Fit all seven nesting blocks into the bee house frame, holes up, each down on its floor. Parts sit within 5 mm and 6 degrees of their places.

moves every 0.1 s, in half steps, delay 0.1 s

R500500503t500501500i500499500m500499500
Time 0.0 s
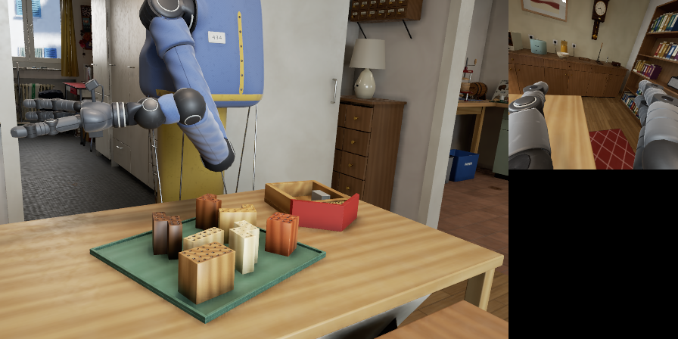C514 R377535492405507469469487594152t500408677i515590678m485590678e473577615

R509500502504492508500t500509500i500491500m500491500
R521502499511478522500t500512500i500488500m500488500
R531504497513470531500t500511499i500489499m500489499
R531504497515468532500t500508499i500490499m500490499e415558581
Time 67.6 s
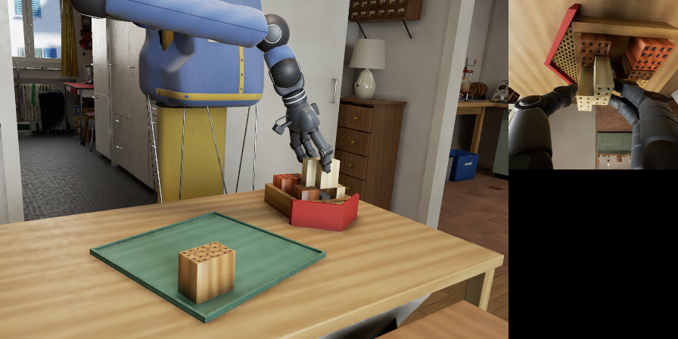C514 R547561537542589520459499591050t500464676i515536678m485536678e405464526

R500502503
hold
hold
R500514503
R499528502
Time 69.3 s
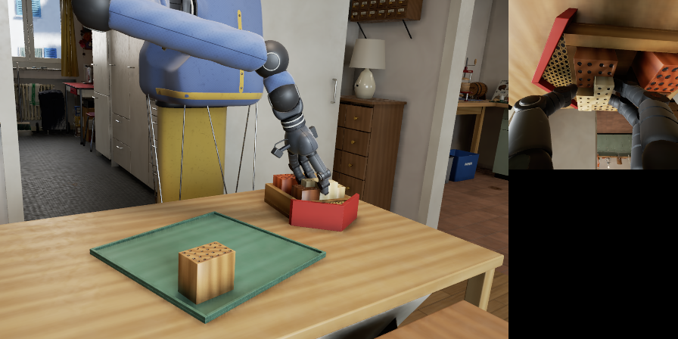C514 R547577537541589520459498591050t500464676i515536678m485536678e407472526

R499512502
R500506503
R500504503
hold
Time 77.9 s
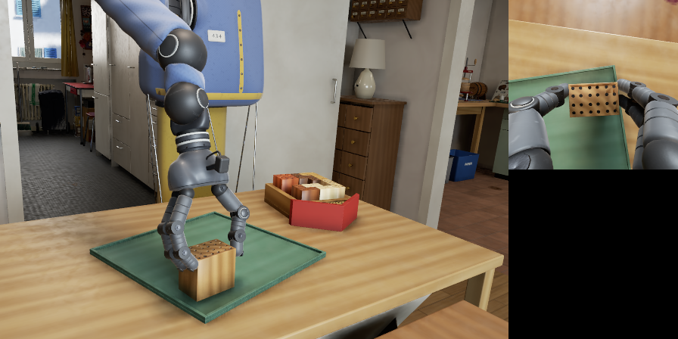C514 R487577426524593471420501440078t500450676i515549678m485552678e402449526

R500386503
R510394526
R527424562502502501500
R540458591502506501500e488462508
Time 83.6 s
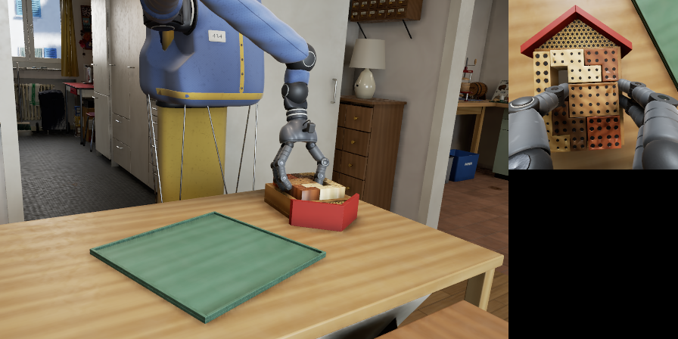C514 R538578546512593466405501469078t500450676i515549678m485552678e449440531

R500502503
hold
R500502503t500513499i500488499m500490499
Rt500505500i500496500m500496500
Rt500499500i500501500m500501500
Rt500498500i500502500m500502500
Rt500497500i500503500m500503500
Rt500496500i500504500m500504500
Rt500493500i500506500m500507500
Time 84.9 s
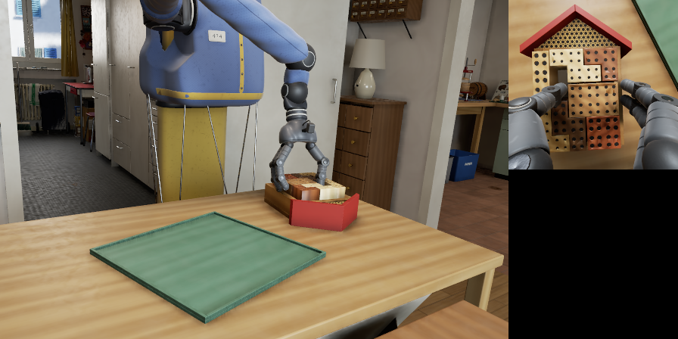C514 R538578546512593466405501469094t500443676i515557678m485562678e449440531

R500474503
R502446504m500496500
R502424504
R497414507t500501500e475436506
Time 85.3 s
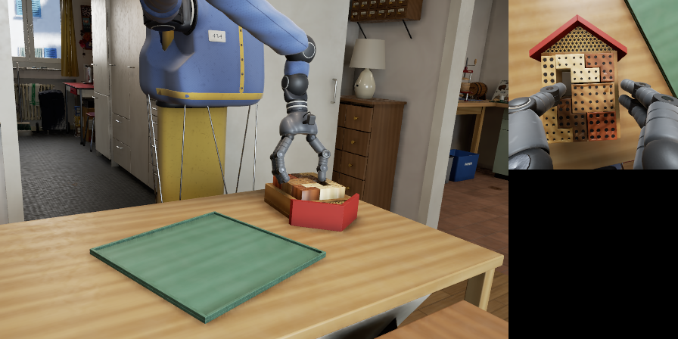C514 R538568546512593466405501468095t500440676i515557678m485558678e447434531

R488412516t500501500m500499500e471430508
R477416525
R471424533500502500500
R467432535
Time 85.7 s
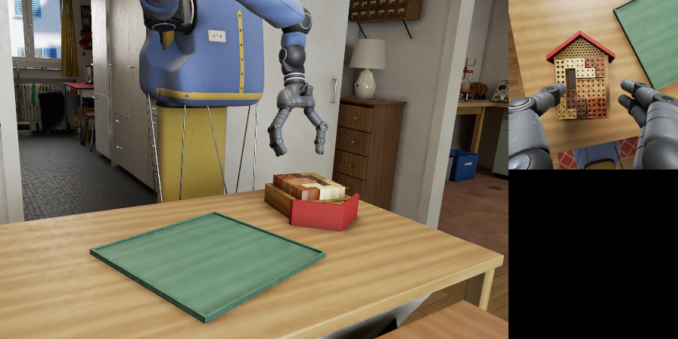C514 R533550551513593465405501469094t500441676i515557678m485558678e441420533

R471444533e474450510
R477458525e485444516
R488480516e494462513
hold
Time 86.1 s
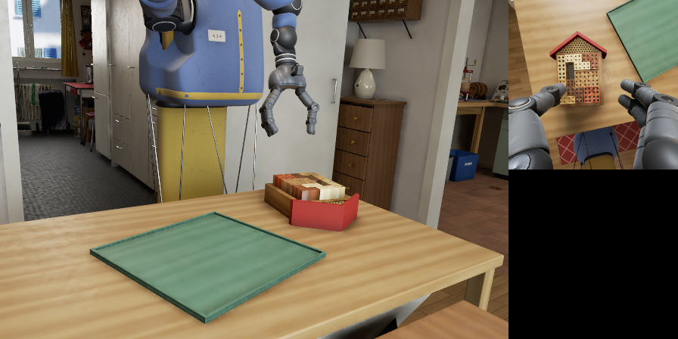C514 R528541555513593465405501469094t500441676i515557678m485558678e438412535

hold
hold
R500500503
hold
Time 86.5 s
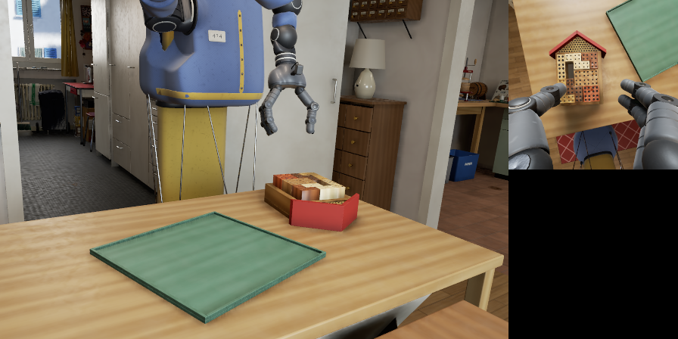C514 R528541555512593466405501469094t500441676i515557678m485558678e438410536

hold
hold
hold
hold
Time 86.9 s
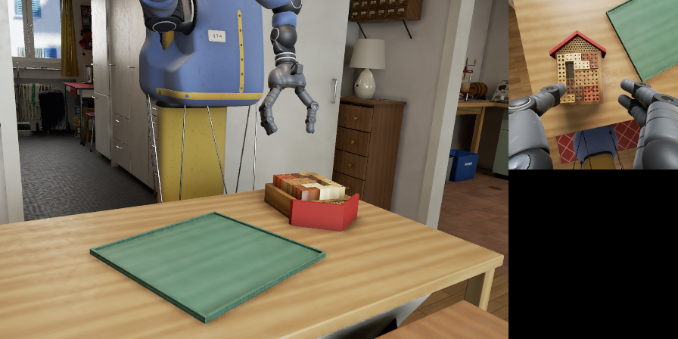C514 R528540556512593466405501469094t500441676i515557678m485558678e438410536

hold
hold
hold
hold
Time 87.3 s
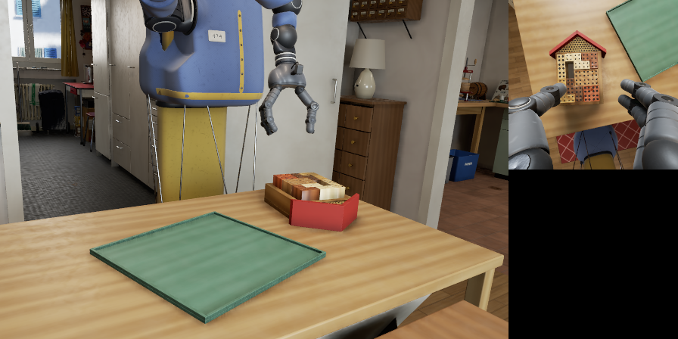C514 R528540556512593466405501469094t500441676i515557678m485558678e438410536

done
